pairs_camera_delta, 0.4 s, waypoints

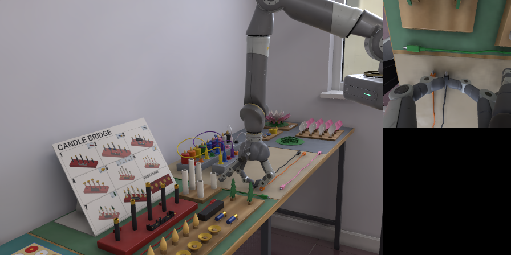R 234 214 1460, 4 97 23, -83 -10 54, 5, tips 0 -17 158, 30 123 159, 0 11 160, -30 122 159. Base. Camera 570, -4 -97 -23

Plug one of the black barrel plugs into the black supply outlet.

position x=-25 y=-5 z=+17 rotation rx=+3.1 ry=-1.1 rz=+4.5 grip=-5 thumb thumb_x=+0 thumb_y=+4 thumb_z=-3 index index_x=+0 index_y=-13 index_z=+10 middle middle_x=+0 middle_y=-7 middle_z=-4 ring ring_x=+0 ring_y=-12 ring_z=+10 | base forward=+0 left=+0 turn_left=+0.0
